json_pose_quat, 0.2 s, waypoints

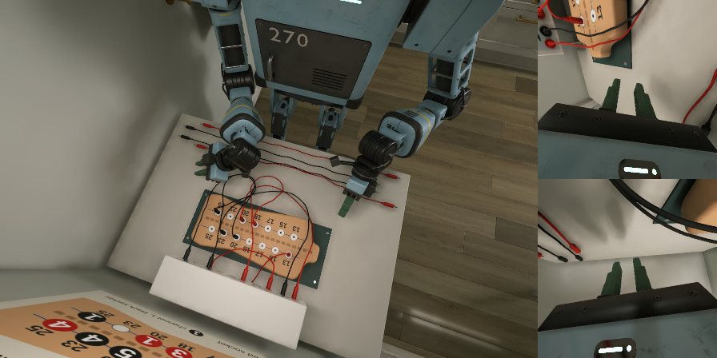R 370 -257 68, 19 -76 -63, 96 28 -6, 22. L 364 212 73, 68 -8 -73, -69 27 -67, 26. Base. Camera 580 85 836, -30 -14 -94, -31 95 -5
{"right": {"position": [0.370, -0.257, 0.068], "rotation": [0.330, 0.530, 0.730, -0.279], "gripper": 0.022}, "left": {"position": [0.364, 0.212, 0.073], "rotation": [0.268, -0.550, 0.750, -0.252], "gripper": 0.026}, "base": [0.000, 0.000, 0.000]}

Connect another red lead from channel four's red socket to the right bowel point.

{"right": {"position": [0.316, -0.281, 0.055], "rotation": [0.298, 0.582, 0.713, -0.254]}, "left": {"position": [0.340, 0.254, 0.059], "rotation": [0.318, -0.549, 0.763, -0.122]}}
